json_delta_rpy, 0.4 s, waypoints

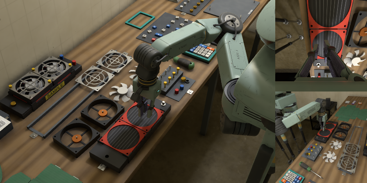R 534 63 78, 0 0 -100, 100 6 0, 15. Base. Camera 20 813 1025, 43 -59 -68, -80 -60 1

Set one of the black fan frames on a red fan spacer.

{"arm": {"position": {"x": 104.0, "y": 43.9, "z": -7.4}, "rotation": {"roll": 0.2, "pitch": -0.2, "yaw": -2.5}}, "base": {"forward": 0.0, "left": -0.1, "turn_left": 0.0}}
